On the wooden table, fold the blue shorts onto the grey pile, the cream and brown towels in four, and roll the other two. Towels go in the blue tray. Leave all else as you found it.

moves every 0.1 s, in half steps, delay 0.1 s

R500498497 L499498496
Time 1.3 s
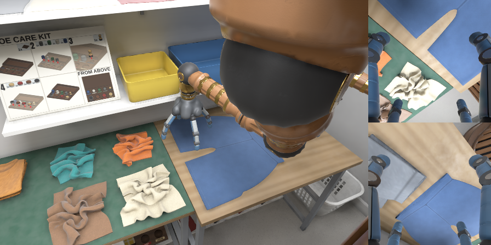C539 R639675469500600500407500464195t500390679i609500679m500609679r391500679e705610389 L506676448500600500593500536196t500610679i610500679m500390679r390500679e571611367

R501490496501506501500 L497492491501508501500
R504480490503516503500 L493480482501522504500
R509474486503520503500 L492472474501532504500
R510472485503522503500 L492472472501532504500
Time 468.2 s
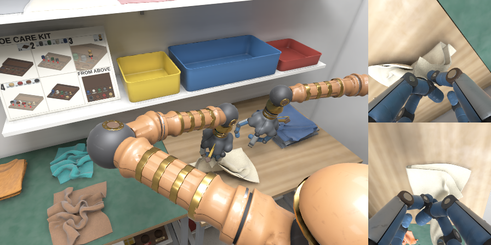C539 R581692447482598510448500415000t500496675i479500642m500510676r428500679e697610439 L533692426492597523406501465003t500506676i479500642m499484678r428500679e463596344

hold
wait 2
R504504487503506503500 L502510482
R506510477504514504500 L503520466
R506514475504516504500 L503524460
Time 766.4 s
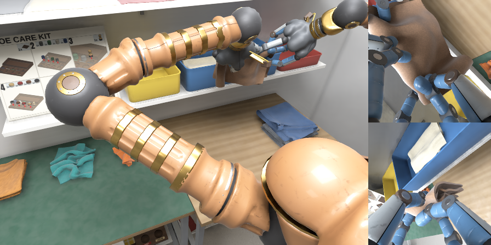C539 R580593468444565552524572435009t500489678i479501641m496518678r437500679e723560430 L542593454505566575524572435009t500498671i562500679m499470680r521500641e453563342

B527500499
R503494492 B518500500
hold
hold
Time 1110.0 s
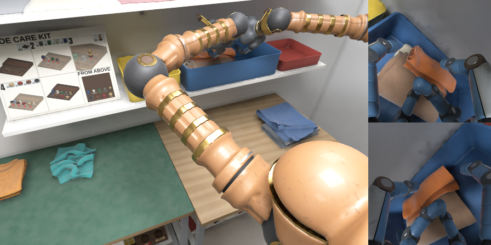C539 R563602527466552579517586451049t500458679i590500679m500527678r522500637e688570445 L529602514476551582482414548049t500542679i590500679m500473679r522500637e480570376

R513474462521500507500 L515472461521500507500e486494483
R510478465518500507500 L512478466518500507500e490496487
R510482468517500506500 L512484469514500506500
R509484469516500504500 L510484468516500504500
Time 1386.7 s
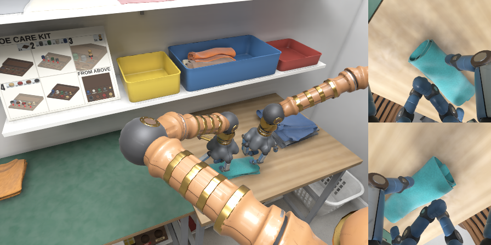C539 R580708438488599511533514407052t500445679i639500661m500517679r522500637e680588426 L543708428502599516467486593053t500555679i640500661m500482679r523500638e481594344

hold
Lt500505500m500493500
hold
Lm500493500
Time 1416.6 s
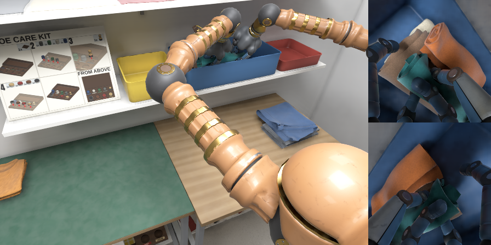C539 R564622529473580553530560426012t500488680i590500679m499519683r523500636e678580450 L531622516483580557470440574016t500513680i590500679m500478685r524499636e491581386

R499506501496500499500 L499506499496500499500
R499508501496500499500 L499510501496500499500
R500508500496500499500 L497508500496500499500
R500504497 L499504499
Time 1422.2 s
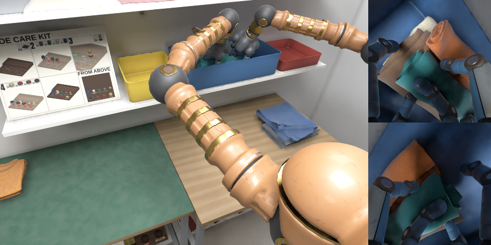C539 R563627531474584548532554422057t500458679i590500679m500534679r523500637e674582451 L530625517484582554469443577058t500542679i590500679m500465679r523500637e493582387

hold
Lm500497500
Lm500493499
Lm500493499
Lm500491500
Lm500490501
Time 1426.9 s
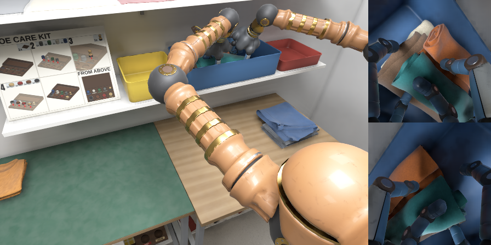C539 R563623532473581552530559425075t500458679i590500679m500552679r523500637e676581451 L530623518483581556470441575094t500542679i590500679m500429679r523500637e492582387

hold
Rm500512501
hold
Rm500512500
Rm500511499
Rm500509499
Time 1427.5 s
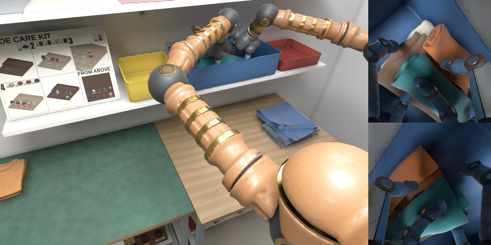C539 R563623532473581552530559425086t500458679i590500679m500564680r523500637e676581451 L530623518483581556470441575094t500542679i590500679m500429679r523500637e492582387

hold
hold
hold
Rm500502500
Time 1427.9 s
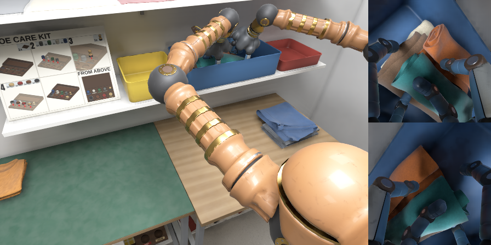C539 R563623532473581552530559425093t500458679i590500679m500570679r523500637e676581451 L530623518483581556470441575094t500542679i590500679m500429679r523500637e492582387

hold
hold
R500492497503500500500 L500492497503500500500
R500486497504500501500 L500486497504500501500
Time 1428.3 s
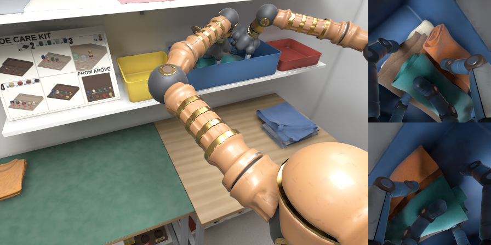C539 R563623532473581553530559425093t500458679i590500679m500570679r523500637e676581451 L530623518483581557470441575094t500542679i590500679m500428679r523500637e492582387

R500484497506500503500 L500484497506500503500
R500484497506500503500 L501486499506500503500
R500486497504500501500 L500486500506500503500
R500486500504500501500 L499486499504500501500
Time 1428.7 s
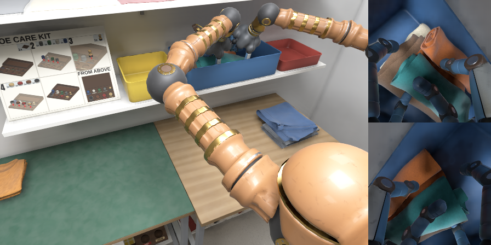C539 R563620532472578556530562428094t500458679i590500679m500572679r523500637e678580450 L530620519482578560471438573095t500542679i590500679m500428679r523500637e492581386

hold
hold
L500496497
hold
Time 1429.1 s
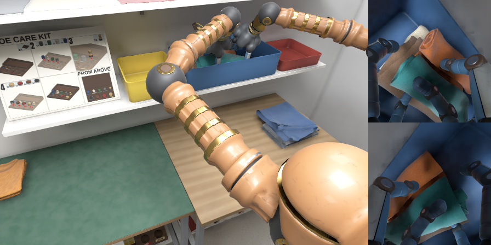C539 R563619532471577557529564429094t500458679i590500679m500572679r523500637e678580450 L530619519481577561471437572095t500542679i590500679m500428679r523500637e491581386

hold
hold
Lm500485500
hold
Lm500486500
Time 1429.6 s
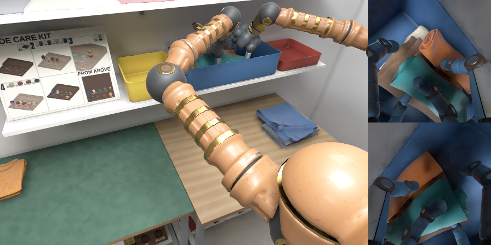C539 R563619532471577557529564429094t500458679i590500679m500572679r523500637e678580450 L530619519481577561471437572102t500542679i590500679m500421679r523500637e491580386

Lm500490500
hold
hold
hold
hold
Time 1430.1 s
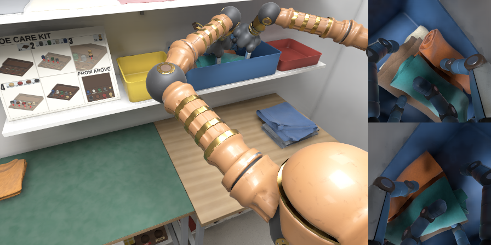C539 R563619532471577557529564429094t500458679i590500679m500572679r523500637e678580450 L530619519481577561471437572115t500542679i590500679m500408679r523500637e491580386

hold
Rm500516500
hold
Rm500514500
Rm500509500
hold
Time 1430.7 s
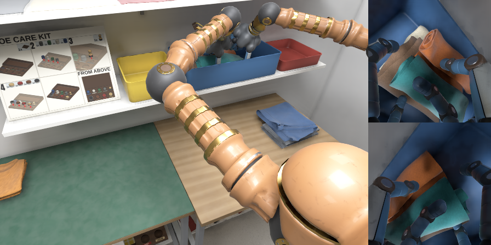C539 R563619532471577557529564429109t500458679i590500679m500586679r523500637e678580450 L530619519481577561471437572115t500542679i590500679m500408679r523500637e491580386

Rm500506499
Rm500505499
Rm500506499
Rm500505499
Rm500503499
Rm500500499
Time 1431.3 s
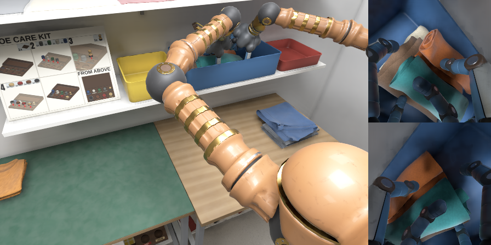C539 R563619532471577557529563428118t500458679i590500679m500595679r523500637e678580450 L530619519481577561471437572115t500542679i590500679m500408679r523500637e491580386

Rm500497499
Rm500496499
Rm500495500
hold
Rm501499502
hold
R501494496501500501500m501500502 L500496497503500500500
R501484496504500501500m500502501 L501486496504500501500
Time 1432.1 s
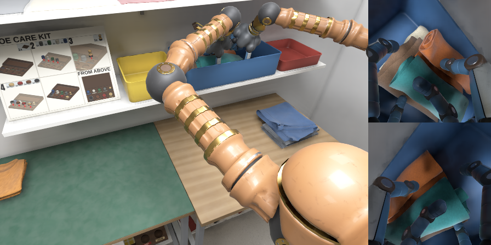C539 R563619532471577557529564429113t500458679i590500679m501590680r523500637e678580450 L530619519481577561471436572115t500542679i590500679m500408679r523500637e491580386

R500478494507500502500m499502500 L500478494506500503500
R500474494506500503500m499502499e497490497 L502474493506500503500e503488500
R501476496506500503500 L502476493506500503500
R500478494m500501499 L501478496504500501500
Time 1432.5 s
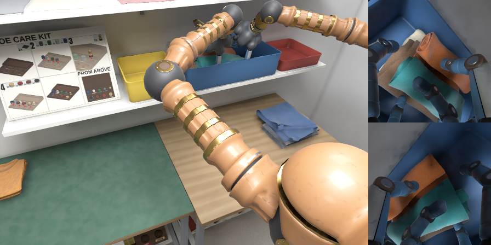C539 R563614532470574560528567431114t500458679i590500679m500592680r523500637e680578450 L530614518480574564472433569115t500542679i590500679m500408679r523500637e490578385

R500482494504500501500m500501499 L500482497504500501500
R501482496504500501500m500501499 L500482497504500501500
R503480494504500501500m500501499 L502482493504500501500
R504478490506500503500m500502499 L502478490507500502500
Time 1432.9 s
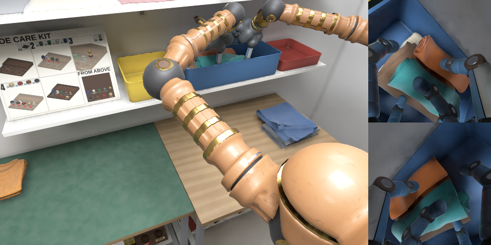C539 R563610532469572562527569433115t500458679i590500679m500592679r523500637e681576449 L530611518479572566473431567115t500542679i590500679m500408679r523500637e490577384

R504476487506500503500m500502499 L503476486507500502500
R504474484506500503500 L506476486506500503500
R503476483504500501500 L504478487506500503500
R504482484504500501500m500501500 L506482486504500501500
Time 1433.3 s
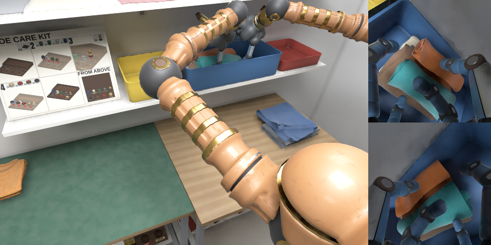C539 R564605529468568565526573436116t500458679i590500679m500593678r523500637e684574448 L531606516477568570475427563115t500542679i590500679m500408679r523500637e488575382

R504484487504500501500m500499501 L504484484503500500500
R506484486504500501500 L504484484504500501500
R504484484 L504484484
R506484483503500500500 L506484483503500500500e500490497
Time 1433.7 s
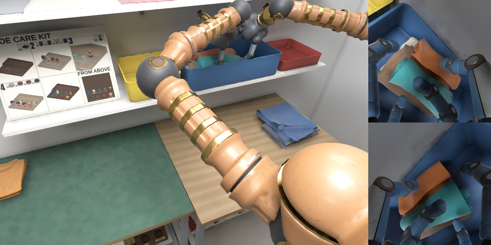C539 R565602527467566567525575439116t500458679i590500679m500593679r523500637e686573448 L532602513477566572475425561115t500542679i590500679m500408679r523500637e487573380

R504486484503500500500 L504486487503500500500
L502492493501500501500
hold
L500498497
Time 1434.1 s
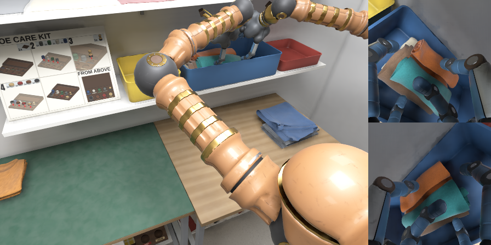C539 R566600525467565568525576440115t500458679i590500679m500592679r523500637e688572447 L532600512476565572476424560115t500542679i590500679m500408679r523500637e486571379

hold
hold
R501496496
hold
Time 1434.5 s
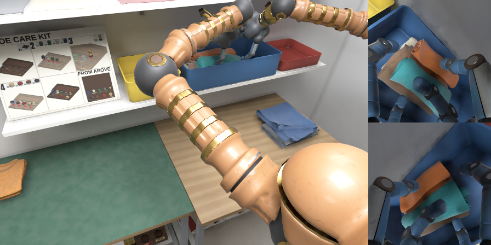C539 R565600525467565568525576440115t500458679i590500679m500592679r523500637e688572447 L532600512476565572476424560115t500542679i590500679m500408679r523500637e486571379

hold
L500498497m500507500
Lm500517502
Lm500517502
Lm500517501
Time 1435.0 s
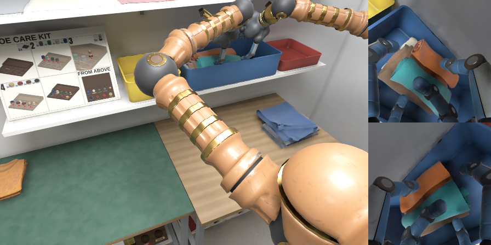C539 R566600525467565568525576440115t500458679i590500679m500592679r523500637e688572447 L532600512476565572476424560109t500542679i590500679m500414680r523500637e486571379

Lm500517500
Lm500516499
Lm500515498
hold
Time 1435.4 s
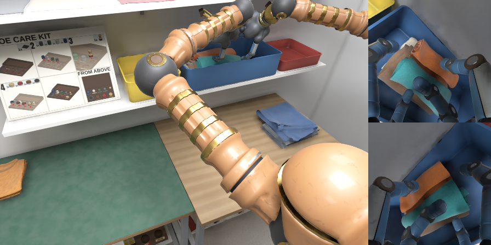C539 R566600525467565568525576440115t500458679i590500679m500592679r523500637e688572447 L532600512476565572476424560087t500542679i590500679m500436681r523500637e486571379

hold
hold
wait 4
Rm500483502
hold
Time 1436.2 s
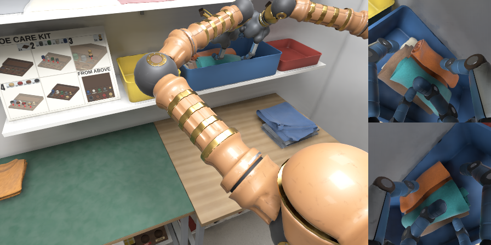C539 R566600525467565568525576440115t500458679i590500679m500592679r523500637e688572447 L532600512476565572476424560078t500542679i590500679m500445679r523500637e486571379

Rm500483502
Rm500483500
Rm500484500
Rm500484499
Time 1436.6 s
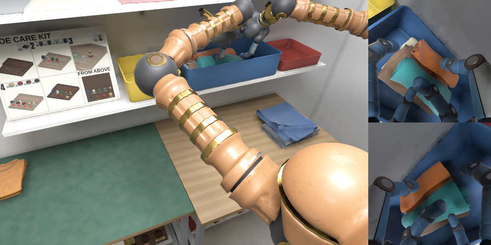C539 R566600525467565568525576440095t500458679i590500679m500573681r523500637e688572447 L532600512476565572476424560078t500542679i590500679m500445679r523500637e486571379

Rm500488498
hold
hold
R528496495e521500496 L492498472
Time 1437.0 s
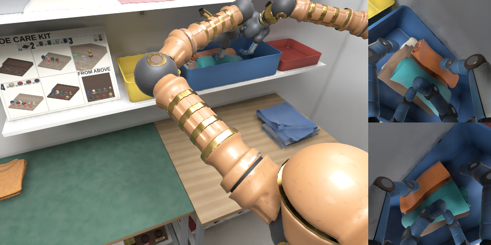C539 R566600525467565568525576440078t500458679i590500679m500556679r523500637e688572447 L532600512476565572476424560078t500542679i590500679m500445679r523500637e486571379

R555496491e547500491 L482496447
R565494489e554504489 L478494438
R564494491e548506489 L480494439497500500500
R561496497497500500500e545508489 L477496447
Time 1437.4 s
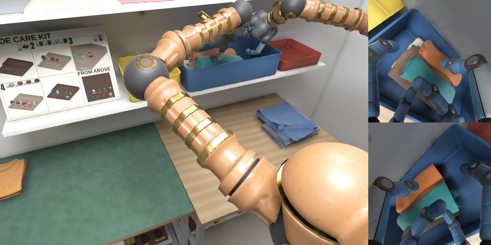C539 R575599524467565569525576440078t500458679i590500679m500555679r523500637e697571445 L529600503476564573476424560078t500542679i590500679m500445679r523500637e480570372

R559498501e540508489 L475496454496500499500
R558498502496500499500e537508489 L474496456
R557498501e538508488 L474496456
R558496499e541506485 L475494454497500497500
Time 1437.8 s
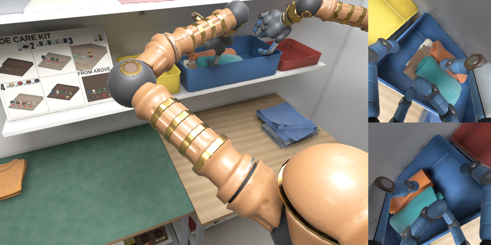C539 R589599524467566567525575439078t500458679i590500679m500555679r523500637e709572441 L524599492476566571475425561078t500542679i590500679m500445679r523500637e473569364

R561496499499500499500 L477494453
R559496501496500499500 L475494454497500500500
R554498501 L476496459497500500500
R533498499 L486498474
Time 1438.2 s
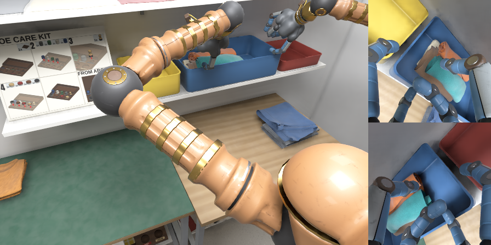C539 R602599525467568566525574437078t500458679i590500679m500555679r523500637e719573437 L519598482477567571475426562078t500542679i590500679m500445679r523500637e467569355

R510498499 L494498491
hold
L499500499
hold
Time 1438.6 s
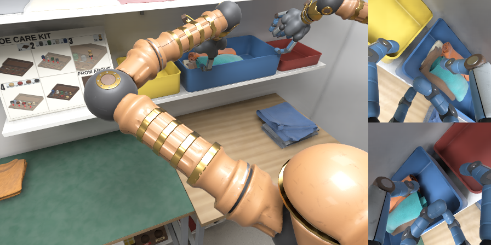C539 R606599525467568566525573437078t500458679i590500679m500555679r523500637e722574436 L517598480477568570475426563078t500542679i590500679m500445679r523500637e465569353

hold
Lt500519501r492500512
Lt500525504r491500513
Lt500525503r490500512
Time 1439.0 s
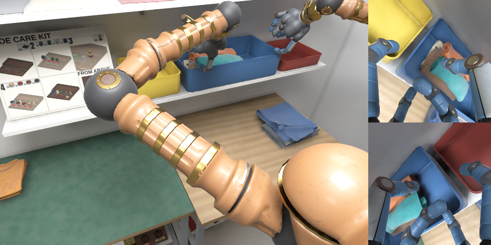C539 R606599525467568566525573437078t500458679i590500679m500555679r523500637e722573436 L517598479477568570475426563082t500546679i590500679m500445679r522500640e465569352

Lt500526500r489500512
Lt500526498r489500511
Lt500525497r488500511
Lr488500511
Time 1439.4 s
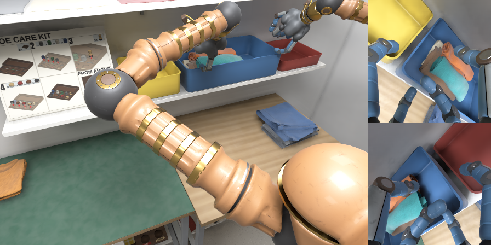C539 R606599525468568566526573437078t500458679i590500679m500555679r523500637e722573436 L517598480477568570475427563118t500582681i590500679m500445679r508500656e465569353

Lr487500510
Lr487500510
Lr486500509
Lr486500508
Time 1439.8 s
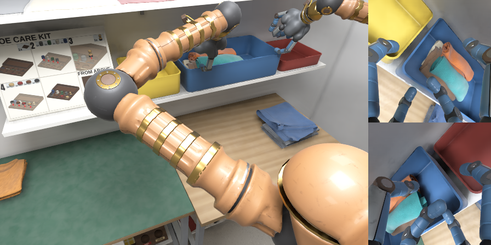C539 R606599525467568566525573437078t500458679i590500679m500555679r523500637e722573436 L517598480477568570475426563133t500597679i590500679m500445679r493500669e465569353

Lr485500508
Rt500484500r496500509 Lr485500507
Rt500476503r491500513 Lr484500506
Rt500475503r491500513 Lr484500506
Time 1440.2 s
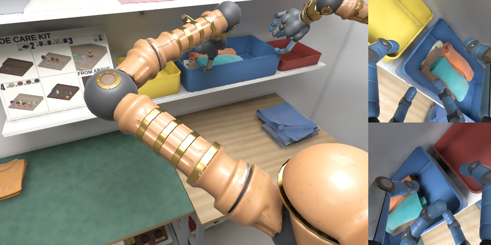C539 R606599525467568566525573437081t500454679i590500679m500555679r522500639e722573436 L517598480477568570475427563133t500597679i590500679m500445679r476500679e465569353

Rt500474501r490500512 Lr484500505
Rt500474499r489500512 Lr483500504
Rt500475497r489500511 Lr483500503
Rr488500511 Lr483500503
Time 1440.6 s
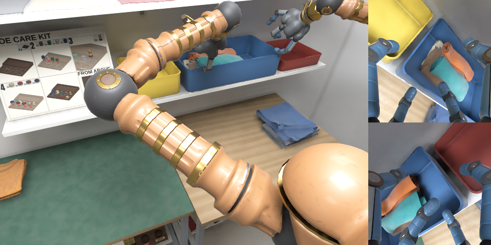C539 R606599525467568566525573437116t500419682i590500679m500555679r510500655e722573436 L517598480477568570475427563133t500597679i590500679m500445679r456500686e465569353

Rt500492498r487500510 Lr483500502
Rr487500510 Lr483500501
Rr486500509 Lr482500500
Rr486500509 Lr482500499
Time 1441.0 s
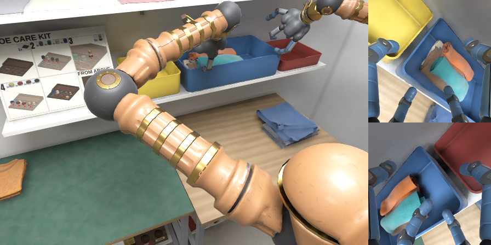C539 R606599525467568566525573437132t500403679i590500679m500555679r495500668e722573436 L517598480477568570475427563133t500597679i590500679m500445679r436500689e465569353

Rr485500508 Lr484500498
Rr485500507 Lr486500498
Rr484500506 Lr487500497
Rr484500506 Lr488500497
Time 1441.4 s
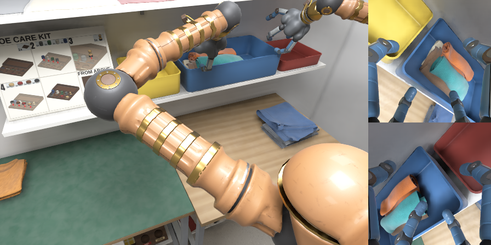C539 R606599525467568566525573437132t500403679i590500679m500555679r478500678e722573436 L517598480477568570475427563133t500597679i590500679m500445679r416500687e465569353

Rr484500505 Lr489500497
Rr483500504 Lr489500496
Rr483500504 Lr489500496
Rr483500503 Lr490500496
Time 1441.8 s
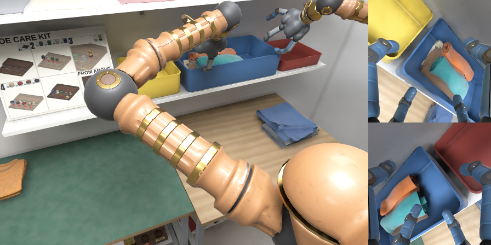C539 R606599525467568566525573437132t500403679i590500679m500555679r459500685e722573436 L517598480477568570475427563133t500597679i590500679m500445679r402500684e465569353

Rr483500502 Lr492500497
Rr483500501 Lt500499500
Rr482500500
Rr482500499 Lt500499500
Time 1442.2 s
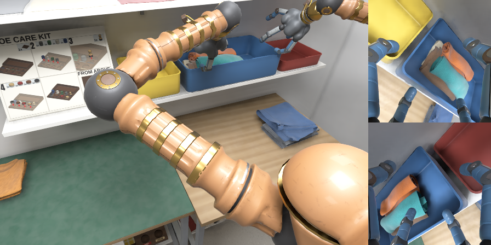C539 R606599525467568566525573437132t500403679i590500679m500555679r438500688e722573436 L517598480477568570475427563132t500597679i590500679m500445679r392500680e465569353

R500498492r482500499 L502498493t500499500
R507494468r483500498 L507496470
R518492441r485500497e527492482 L513494448
R522490428r489500497e531488478 L516492437
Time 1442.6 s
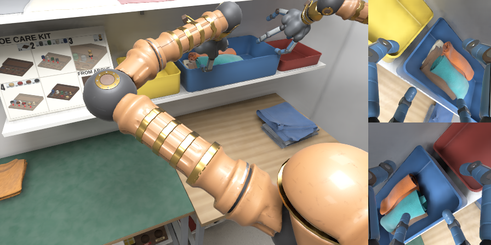C539 R607599523468568566525573437132t500403679i590500679m500555679r416500687e724573435 L518598477477568570475427563131t500595679i590500679m500445679r391500679e465569351

R522490428r489500497e529488478 L518492435
R521492432r488500496 L516496439
R519494434r489500496 L516498442
R519496434r490500496 L516496442e495488477
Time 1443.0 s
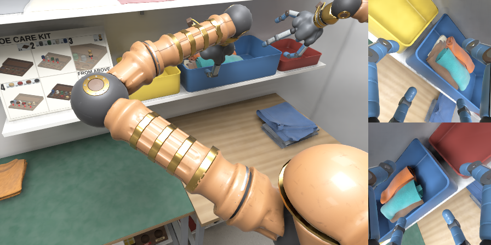C539 R612597507467567566525574437132t500403679i590500679m500555679r402500684e732570429 L522597463477567571475426562131t500595679i590500679m500445679r391500679e462567345

R519494437r492500497 L516496445
R513494459t500501500 L509496463
hold
Rt500501500r499500499 L500502500
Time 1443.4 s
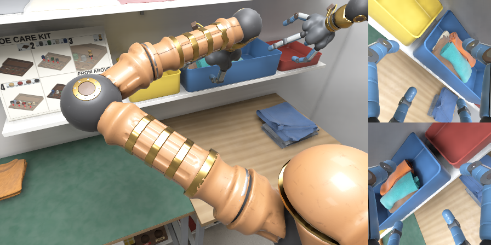C539 R616596495467567566525574437132t500404679i590500679m500555679r391500680e738569424 L525596453477567571475426562131t500595679i590500679m500445679r391500679e460565339

Rt500501500
hold
L500496494
R502496493 L500494492
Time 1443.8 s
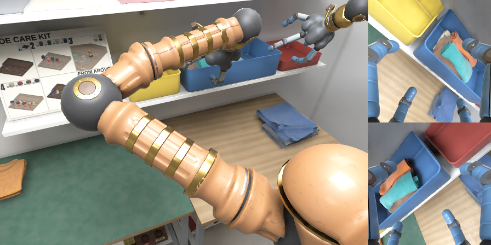C539 R616596496467568566525573437130t500405679i590500679m500555679r390500679e738569424 L525597454477568570475427563131t500595679i590500679m500445679r391500679e460565340

hold
R499498496
hold
hold
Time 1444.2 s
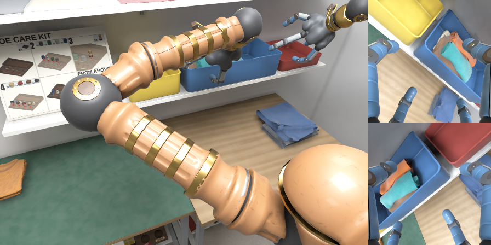C539 R616596495467568566525573437130t500405679i590500679m500555679r390500679e738569424 L525596453477568570475426563131t500595679i590500679m500445679r391500679e460565339

hold
R506506472499500499500t500502500i503500500m500538500r517500500 L505506476497500500500t500498500i503500500m500462500r516500500
R511514448496500499500t500497500i509500500m500543500r511500500e511494489 L505514456494500497500t500504500i508500500m500456500r510500500
R511514439494500497500t500491500i514500500m500543499r502500500 L505516451494500497500t500511500i514500500m500457499r501500499
